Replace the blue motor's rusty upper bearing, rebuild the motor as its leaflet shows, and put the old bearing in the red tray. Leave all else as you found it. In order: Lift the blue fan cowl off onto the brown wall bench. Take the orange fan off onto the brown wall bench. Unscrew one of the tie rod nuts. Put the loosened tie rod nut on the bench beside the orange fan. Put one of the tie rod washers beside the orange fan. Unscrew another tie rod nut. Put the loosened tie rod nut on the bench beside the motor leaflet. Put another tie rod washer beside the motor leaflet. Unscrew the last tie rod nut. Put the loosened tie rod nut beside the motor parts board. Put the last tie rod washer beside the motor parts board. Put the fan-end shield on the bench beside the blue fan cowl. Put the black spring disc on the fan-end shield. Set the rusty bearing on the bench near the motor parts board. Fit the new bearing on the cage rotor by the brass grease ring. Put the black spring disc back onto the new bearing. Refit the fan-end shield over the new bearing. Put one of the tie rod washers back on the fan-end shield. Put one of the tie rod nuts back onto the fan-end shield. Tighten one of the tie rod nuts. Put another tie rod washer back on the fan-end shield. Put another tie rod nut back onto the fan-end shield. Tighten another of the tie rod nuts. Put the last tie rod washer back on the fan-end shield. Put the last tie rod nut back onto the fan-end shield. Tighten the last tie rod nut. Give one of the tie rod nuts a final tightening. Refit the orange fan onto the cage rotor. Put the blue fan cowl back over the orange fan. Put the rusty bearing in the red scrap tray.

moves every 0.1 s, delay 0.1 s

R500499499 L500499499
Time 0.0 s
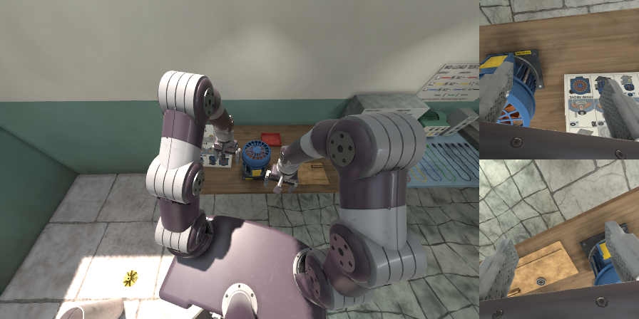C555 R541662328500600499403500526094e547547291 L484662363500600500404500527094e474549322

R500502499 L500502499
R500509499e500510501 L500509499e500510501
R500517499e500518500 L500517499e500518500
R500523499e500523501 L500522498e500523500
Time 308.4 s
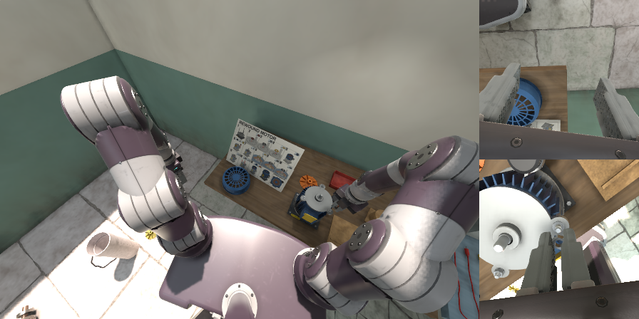C555 R602673309501600500552500415012e582554285 L431659339500600500427500569080e448543305

R499508499
R500507499
R500505499
R500503499
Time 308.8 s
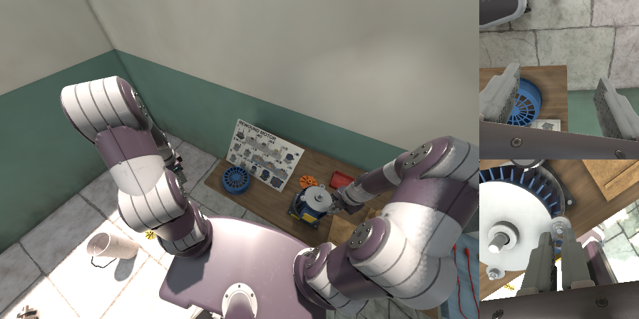C555 R601676309500600500554500416012e582556286 L431659339500600500427500569080e448543305

hold
hold
hold
R500504499
R500509499
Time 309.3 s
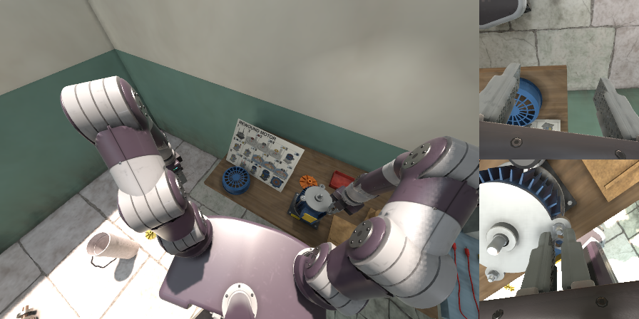C555 R601677309500600500554500416012e583556287 L431659339500600500427500569080e448543305

R500510499
R501507499
R501505500
R500505499
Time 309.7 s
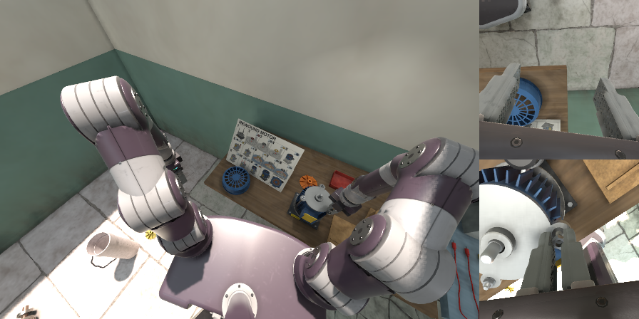C555 R601680309500600500554500416012e584559288 L431659339500600500427500569080e448543305

R499505499
R500504499
R500502499
hold
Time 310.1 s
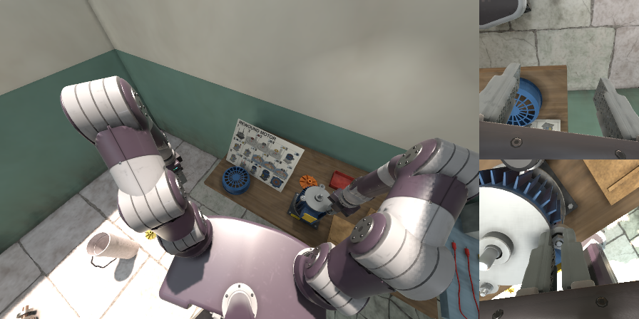C555 R601682309500600500554500416012e585561290 L431659339500600500427500569080e448543305

hold
R500501499500524500500
R500501499501548500500
R500501499501558500500
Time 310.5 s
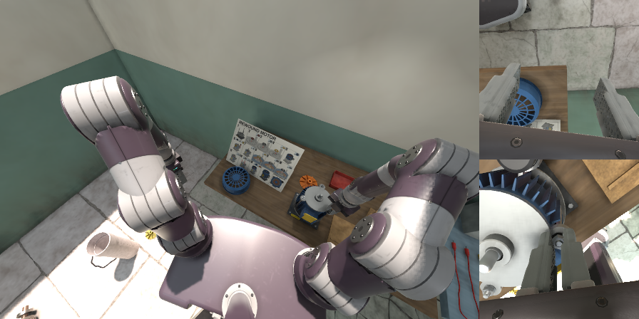C555 R602682309500600500543500409012e586561290 L431659339500600500427500569080e448543305

R500501499500559500500
R500501500500559501500
R500501500501560501500
R500501500501560500500
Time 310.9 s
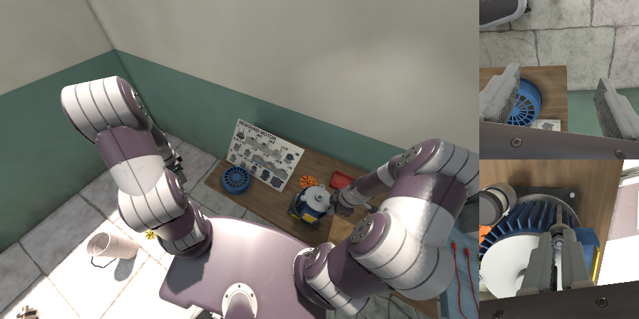C555 R602683309500600500459500409012e586561290 L431659339500600500427500569080e448543305

R500501500501560500500
R500501500501559500500
R500501499501559500500
R500501499501559500500
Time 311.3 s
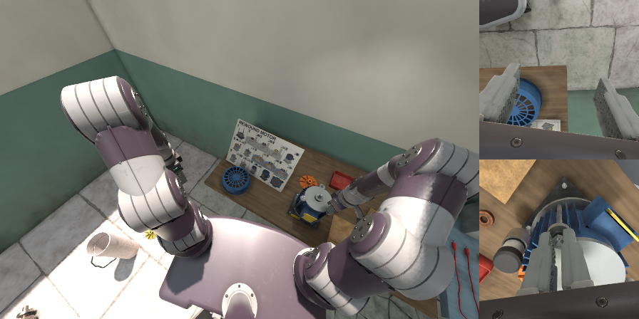C555 R602683310500600500404500473012e586561290 L431659339500600500427500569080e448543305

R500501499500560500500
R500501499500560501500
R500501499501559501500
R500501499501559500500
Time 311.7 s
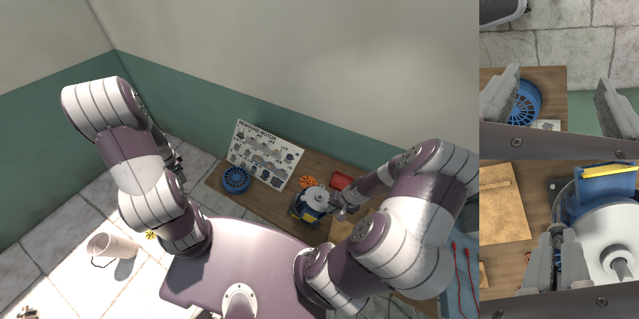C555 R602683309500600500417500556012e586561290 L431659339500600500427500569080e448543305

R500501499501560500500
R500501499501559500500
R500501499500560500500
R500501499500559500500
